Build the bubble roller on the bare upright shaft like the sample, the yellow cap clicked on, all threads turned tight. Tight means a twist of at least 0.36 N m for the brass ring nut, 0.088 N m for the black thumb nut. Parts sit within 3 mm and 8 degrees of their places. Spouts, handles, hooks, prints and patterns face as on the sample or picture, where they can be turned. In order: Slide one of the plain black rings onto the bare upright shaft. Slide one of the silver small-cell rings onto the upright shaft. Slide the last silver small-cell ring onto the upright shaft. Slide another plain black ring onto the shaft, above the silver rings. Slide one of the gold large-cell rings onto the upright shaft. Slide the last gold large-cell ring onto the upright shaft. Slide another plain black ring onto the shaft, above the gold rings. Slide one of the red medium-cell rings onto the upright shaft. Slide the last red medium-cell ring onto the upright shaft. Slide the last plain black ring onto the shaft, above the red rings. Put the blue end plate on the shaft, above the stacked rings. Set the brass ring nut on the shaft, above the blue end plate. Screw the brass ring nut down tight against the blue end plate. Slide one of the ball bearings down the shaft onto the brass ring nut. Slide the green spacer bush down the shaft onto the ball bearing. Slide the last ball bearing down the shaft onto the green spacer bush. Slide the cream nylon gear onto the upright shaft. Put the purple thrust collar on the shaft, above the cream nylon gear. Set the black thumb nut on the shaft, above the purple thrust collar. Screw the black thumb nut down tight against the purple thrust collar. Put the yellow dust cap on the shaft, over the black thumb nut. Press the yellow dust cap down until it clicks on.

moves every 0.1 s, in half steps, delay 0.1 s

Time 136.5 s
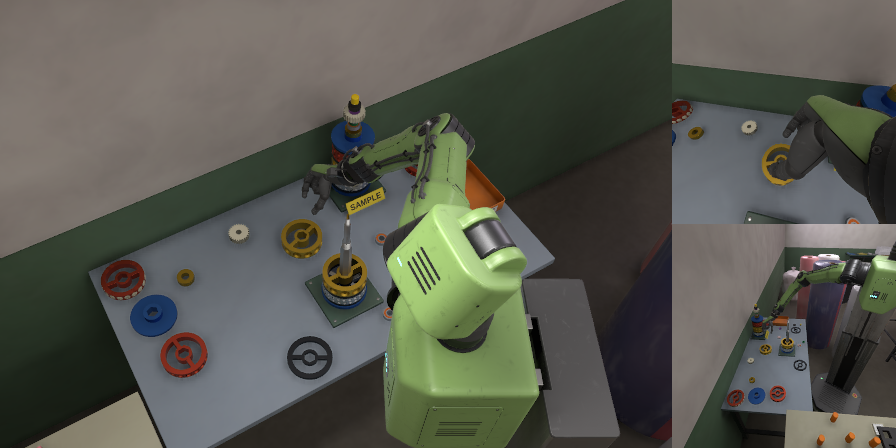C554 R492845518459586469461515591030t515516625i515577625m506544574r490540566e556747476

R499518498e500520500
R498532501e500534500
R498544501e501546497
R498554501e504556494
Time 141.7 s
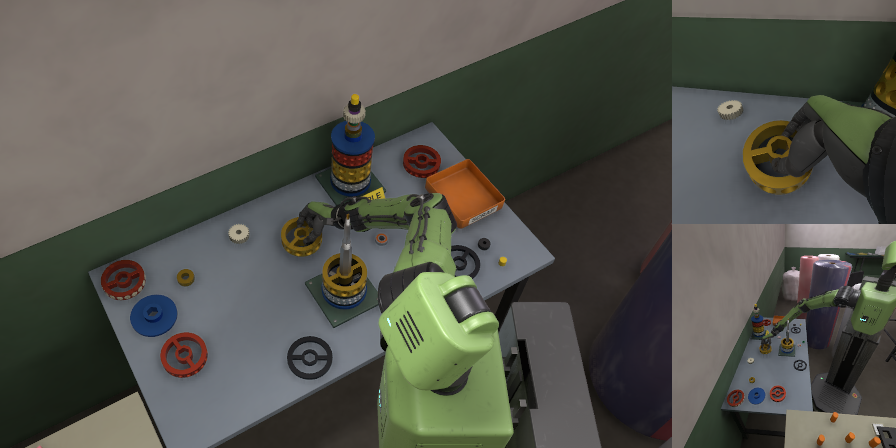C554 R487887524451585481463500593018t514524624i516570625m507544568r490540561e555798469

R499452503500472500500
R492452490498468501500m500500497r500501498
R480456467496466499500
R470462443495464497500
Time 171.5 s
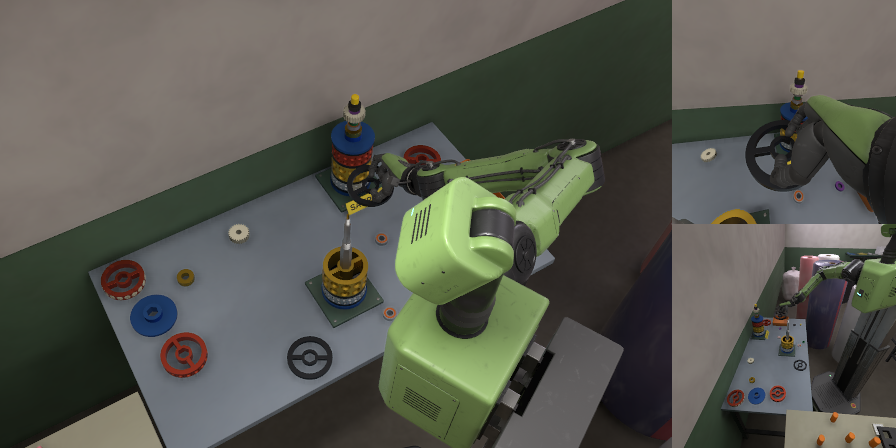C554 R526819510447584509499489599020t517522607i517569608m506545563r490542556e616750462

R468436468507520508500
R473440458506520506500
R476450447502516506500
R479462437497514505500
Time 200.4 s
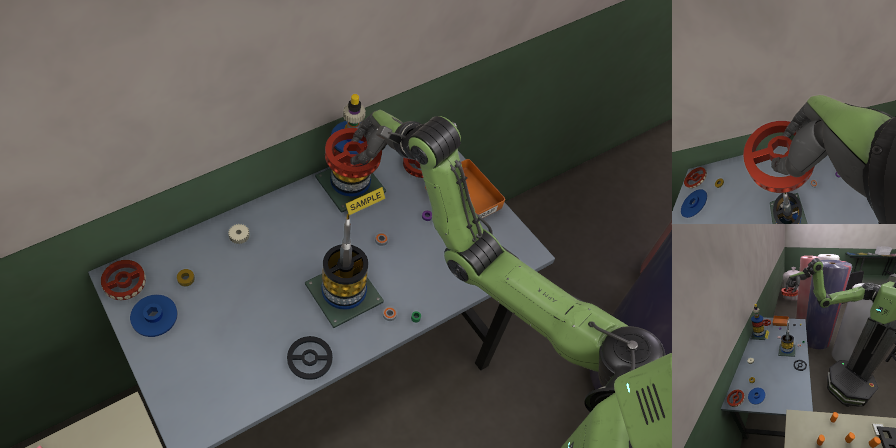C554 R515756481441581505505497600019t515524624i514570625m507545563r490543556e571784437

hold
R499526498500502500500
R496558499499506498500
R494588502499508496500
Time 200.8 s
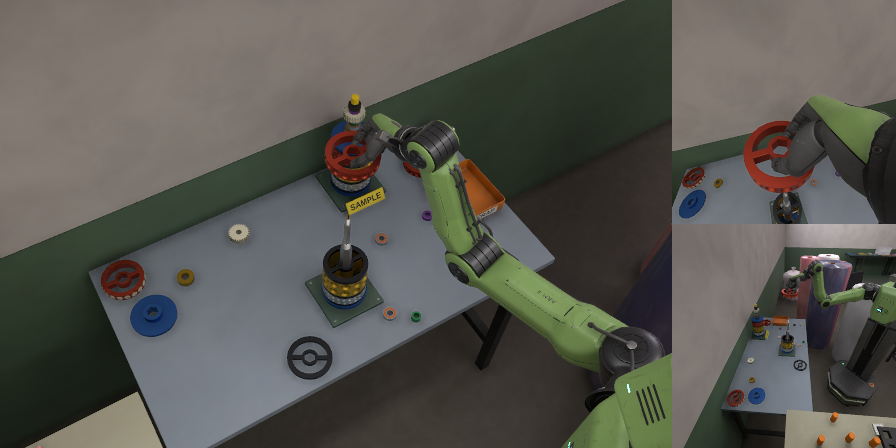C554 R514761481442581506506497600019t515524624i514570625m507545563r490543556e571786437

R496602501499508496500
R497606499499508496500
R499606498497508497500
R499606498497506497500
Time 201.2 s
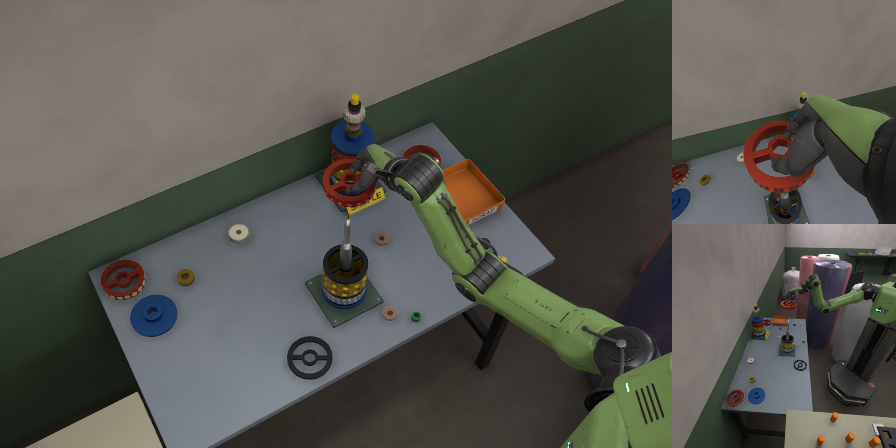C554 R514783481444583508512498599019t515524624i514570625m507545563r490543556e577802436

R499602498499504498500
R500590500499504498500
R502574499
R501566497
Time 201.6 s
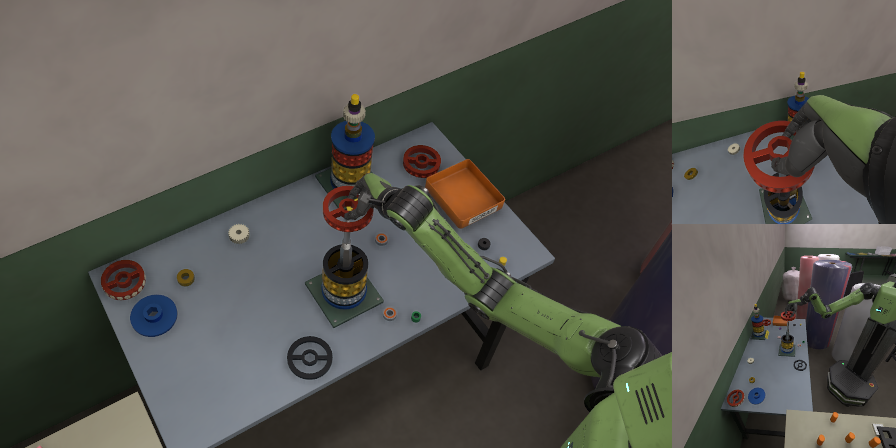C554 R514805482446584509515499599019t515524624i514570625m507545563r490543556e585815433

R499564496
R499566498
R499566498500498500500
R499560498
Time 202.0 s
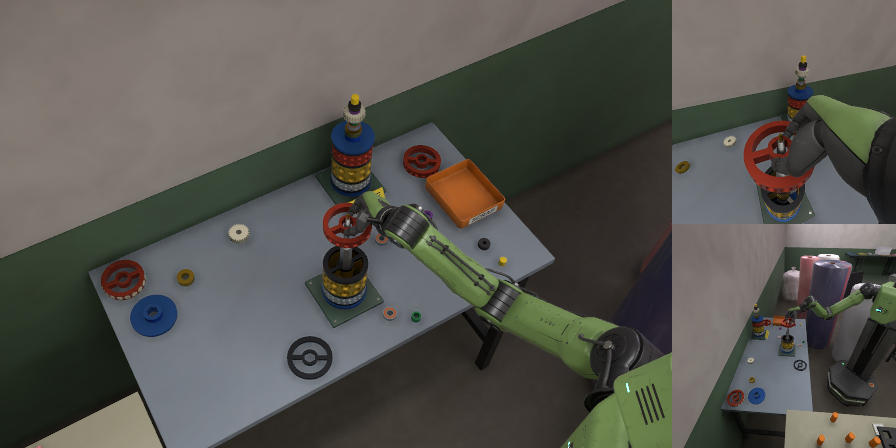C554 R514820482446584509515499599019t515524624i514570625m507545563r490543556e592823431

R500550500
R502528499
R501508497500500500500
hold
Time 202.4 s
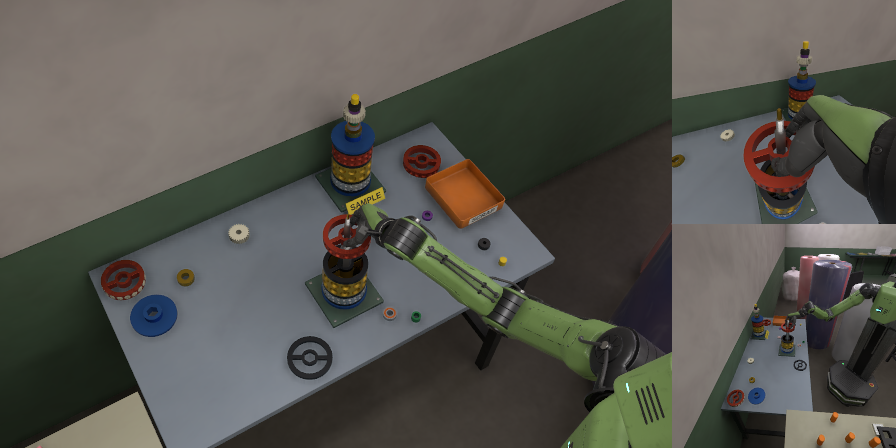C554 R514829482446584508514500599019t515524624i514570625m507545563r490543556e596827429

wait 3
R500496500
hold
R499496498
hold
hold
R501506502
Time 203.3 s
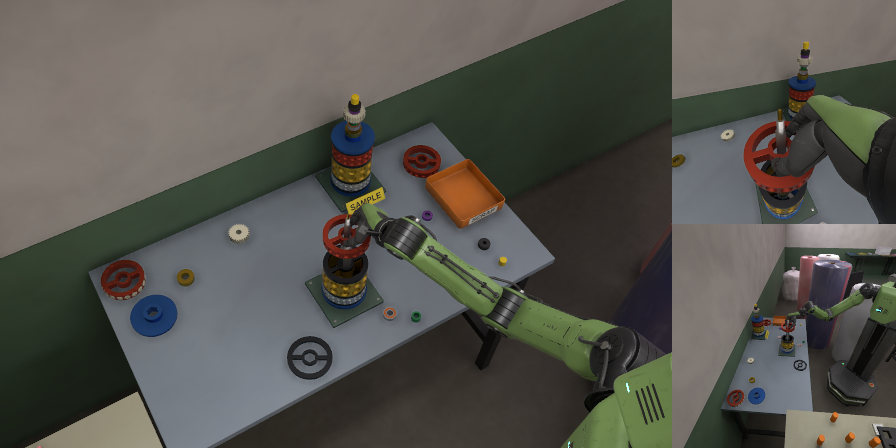C554 R513829481446584508514500599019t515524624i514570625m507545563r490543556e596827429

R501516504t503521494
R503520503
R502520499
R499522498500498500500
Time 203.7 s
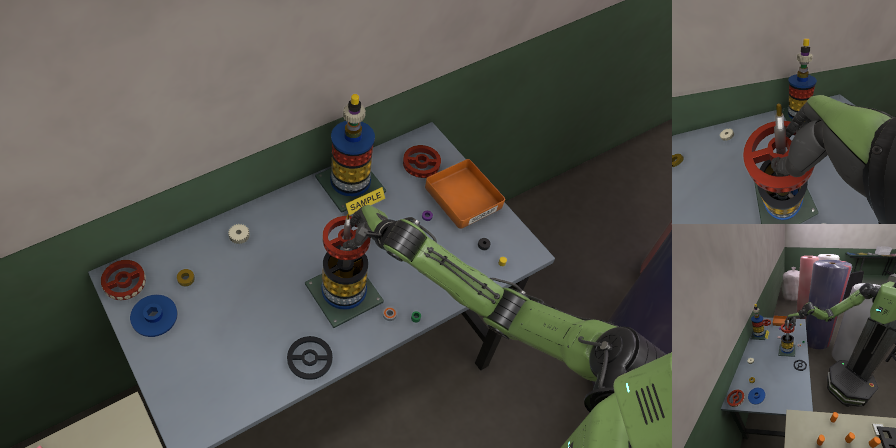C554 R514832482446584508514500599019t515524624i514570625m507545563r490543556e597828428

R499524498
R500522500
R502520499500498500500
R501518497
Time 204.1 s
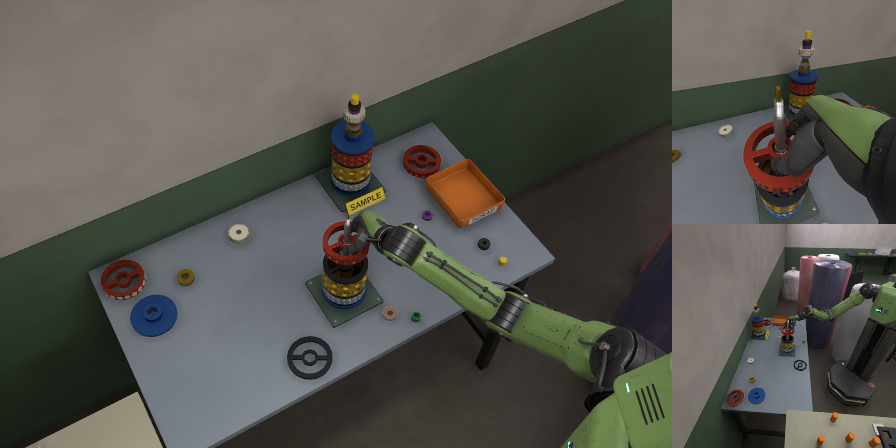C554 R514837482446584507513500599019t515524624i514570625m507545563r490543556e598830427

R499518498
R500520500501498502500
R500526500
R500534500500496500500
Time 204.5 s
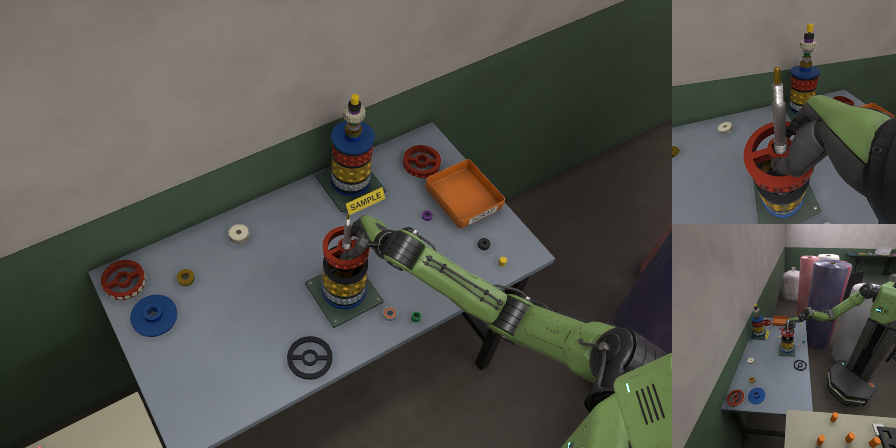C554 R514842482445584507512500599019t515524624i514570625m507545563r490543556e600831426

R500540500
R500542500500496500500
R499536498500496500500
R499528498500496500500
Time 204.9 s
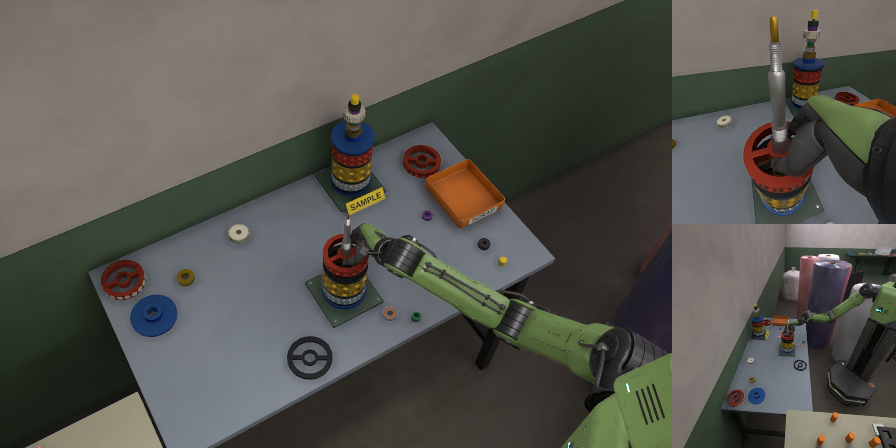C554 R514850482445584505509500600019t515524624i514570625m507545563r490543556e602834424

R500520500
R500510500
hold
hold
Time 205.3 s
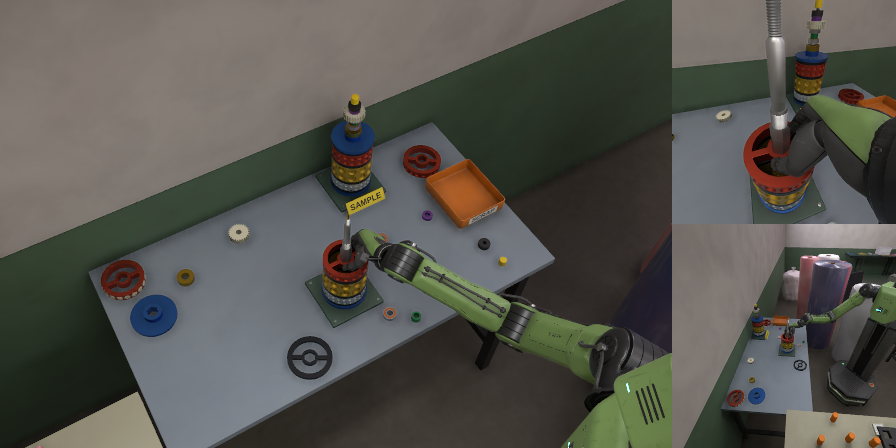C554 R514855482445584504507500600019t515524624i514570625m507545563r490543556e603835423

R500500500t501516496i503484496
Rt500506499i501495499
R499498498t500499500i500501500
Rt500498500i499502500
Rt500497500i500503500
Rt500496500i500504500
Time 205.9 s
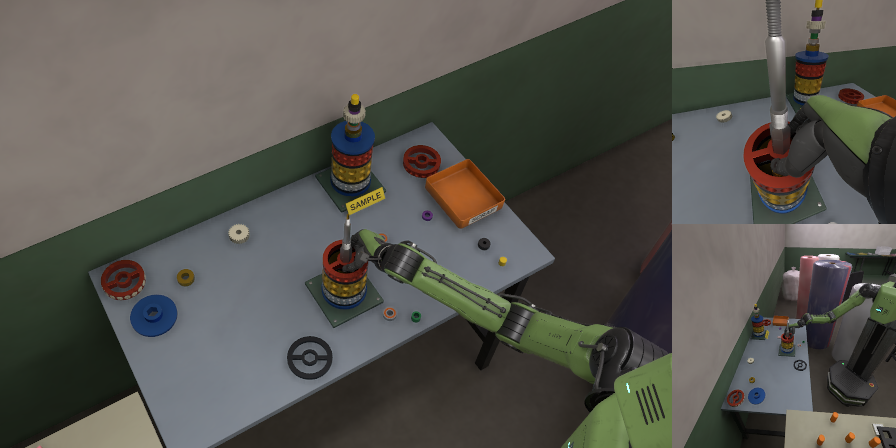C554 R514855482445584504507500600022t515522624i514572625m507545563r490543556e603835423

Rt500495500i500505500m500499505r500498504
Ri500503500m500499506r500499505
Rm500500506r500499505
Rm500500506r500499505
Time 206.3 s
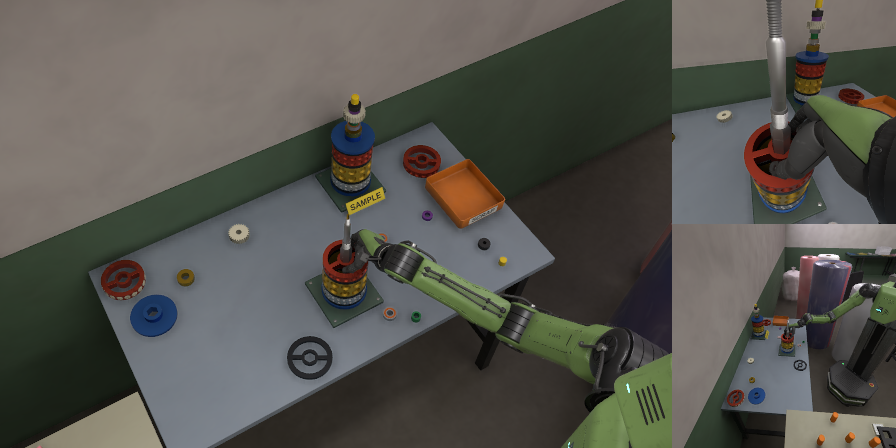C554 R514855482445584504507500600028t515517624i514577625m507544567r490542559e603835423

R502498499i501500500m500500505r500499505
R502486499500502500500
R506472500500504500500
R520466497500508500500m500500501
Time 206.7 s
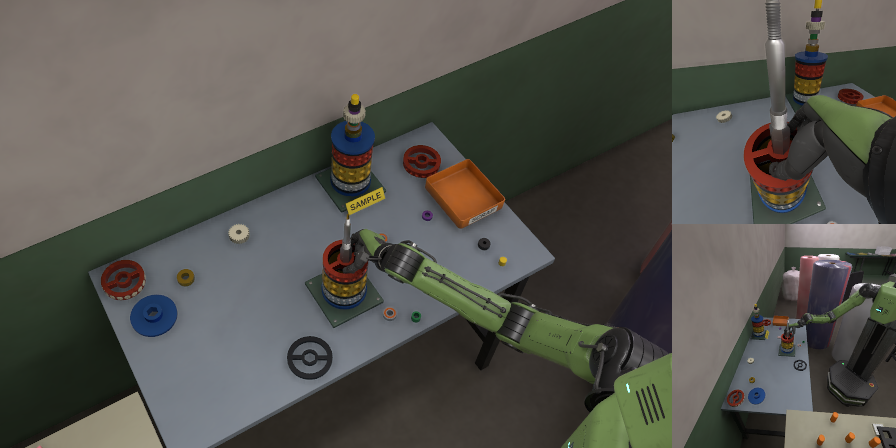C554 R514854482445584505508500600029t515516624i515577625m507544573r490541565e603835424

R537468496500510500500
R553474495500514500500
R566478497499520498500
R565468512500522494500
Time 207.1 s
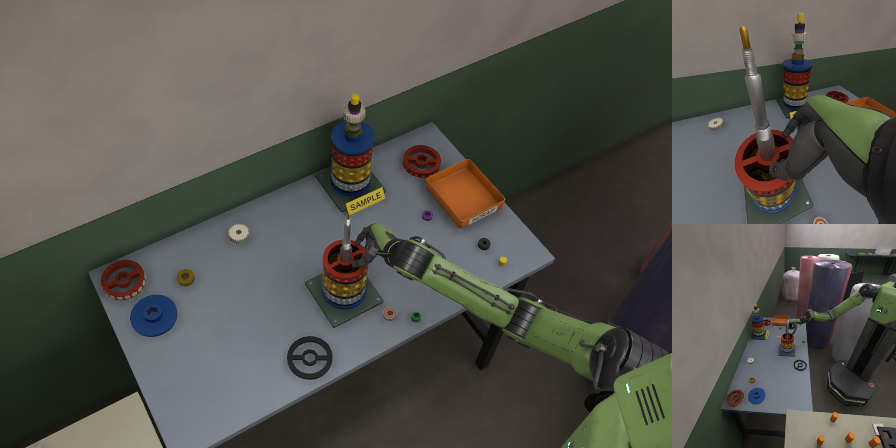C554 R521847481446584509516499599029t515516624i515577625m507544574r490541566e609834426

R556454528501522489500
R542454530501520489500
R531466523499516492500
R517482513
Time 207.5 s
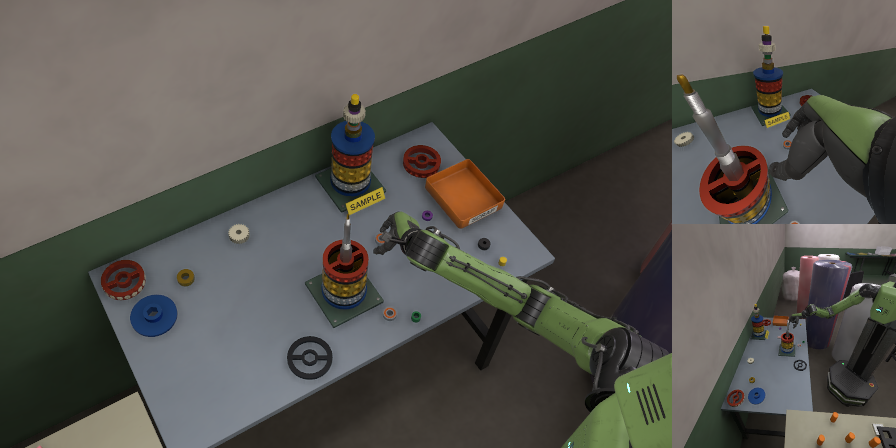C554 R534839486453586518532498595029t515516624i515577625m507544574r490541566e613830432

hold
hold
R500498500
B500500499
B500500490
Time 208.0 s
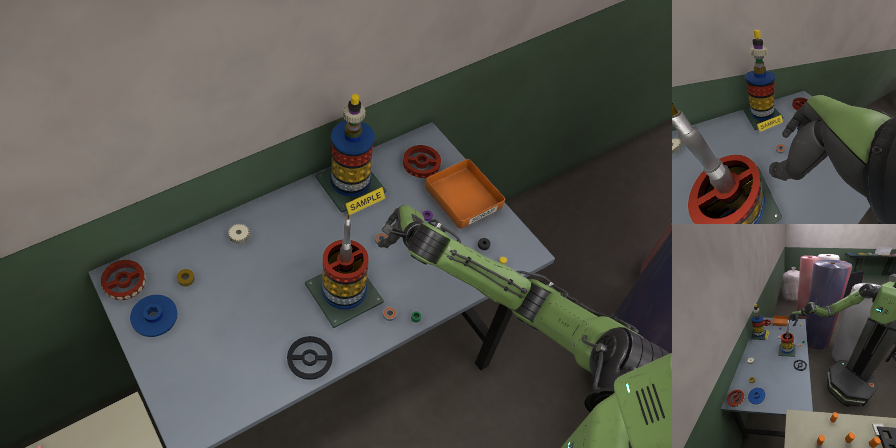C554 R536837488455587519535497594029t515516624i515577625m507544574r490541566e613828434

B500500474
R503500501 B500500456
R505500503 B500500443
R504500501500500500500 B500500437
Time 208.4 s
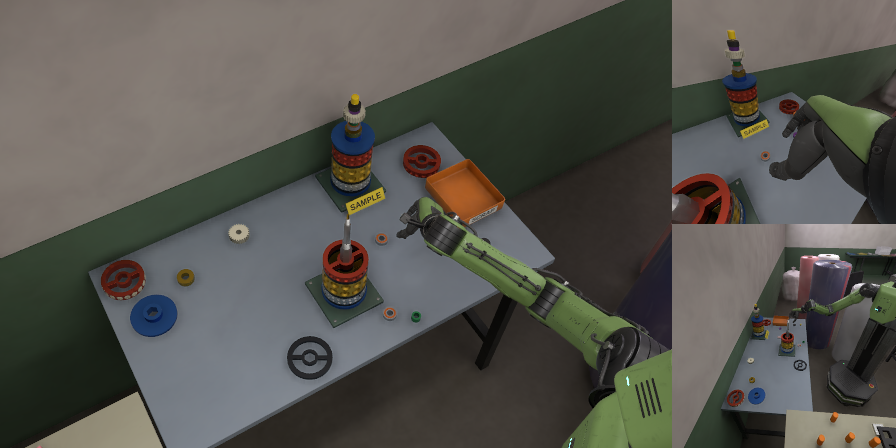C554 R552837496458587524544497590029t515516624i515577625m507544574r490541566e621828434

B500500438
B500500445
B500500457
R497500499 B500500473
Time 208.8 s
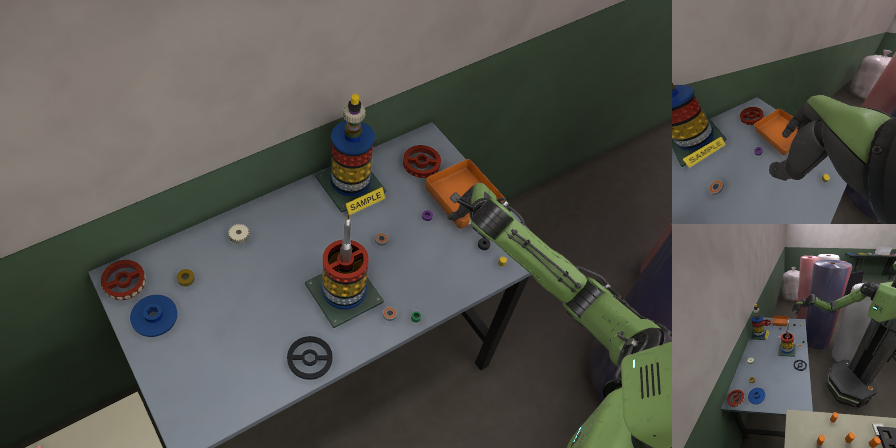C554 R584837506462587531559497581029t515516624i515577625m507544574r490541566e641828433

B502500490
R496500499 B509500500
R496500501500500500500 B520500502
B533500501
